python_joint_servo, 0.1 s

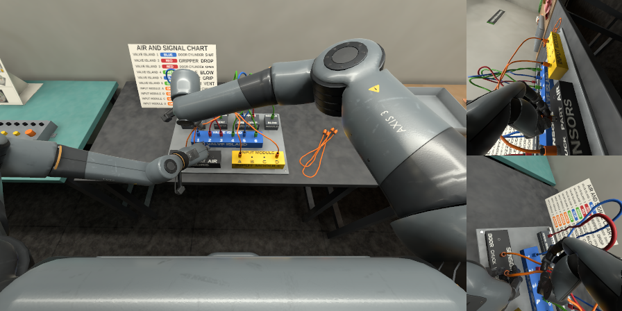R joints 93 15 -100 79 71 -59 54, 578 127 199, -9 -33 -94, 81 52 -26, 0, tips 18 36 108, 24 52 110, 6 45 63, -14 43 56. L joints 62 63 -114 103 -45 -34 90, 528 138 87, 60 16 -78, -43 89 -15, 3, tips 16 -38 123, 24 -56 124, 6 -60 125, -13 -53 121. Torso joints 772. Base. Head 0 57. Camera 119 0 713, 54 0 -84, 0 -100 0
right.servo_j([1.620, 0.267, -1.742, 1.373, 1.231, -1.028, 0.941])
right.gripper.move(0.000)
right.move_thumb(0.018, 0.036, 0.108)
right.move_index(0.024, 0.052, 0.110)
right.move_middle(0.006, 0.045, 0.063)
right.move_ring(-0.014, 0.043, 0.056)
left.servo_j([1.085, 1.099, -1.991, 1.799, -0.793, -0.589, 1.563])
left.gripper.move(0.003)
left.move_thumb(0.016, -0.038, 0.123)
left.move_index(0.024, -0.056, 0.124)
left.move_middle(0.006, -0.060, 0.125)
left.move_ring(-0.013, -0.053, 0.121)
torso.move(0.772)
base.move(0.000, 0.000, 0.000)
head.move(-0.001, 0.999)

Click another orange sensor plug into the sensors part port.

right.servo_j([1.619, 0.264, -1.741, 1.367, 1.234, -1.028, 0.937])
right.move_thumb(0.018, 0.043, 0.105)
right.move_index(0.023, 0.045, 0.106)
right.move_middle(0.006, 0.045, 0.064)
right.move_ring(-0.013, 0.043, 0.056)
left.servo_j([1.079, 1.091, -1.988, 1.787, -0.800, -0.589, 1.569])
left.gripper.move(0.000)
left.move_thumb(0.023, -0.071, 0.106)
left.move_index(0.023, -0.039, 0.116)
left.move_middle(0.006, -0.046, 0.117)
